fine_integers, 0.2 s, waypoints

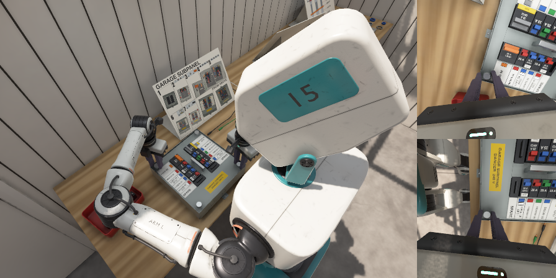R 289 -120 87, 0 0 -100, 100 -10 0, 24. L 545 125 87, 0 1 -100, -90 -43 0, 30. Base. Camera 18 335 946, 42 -43 -80, -72 -69 -1
28853,-12039,8722,23263,21101,4,2388,54455,12528,8697,-26556,16690,58,3019,0,0,0

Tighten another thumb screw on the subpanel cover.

28862,-12008,8669,23362,20962,27,1171,54438,12518,8695,-26460,16797,29,1190,0,-1,1
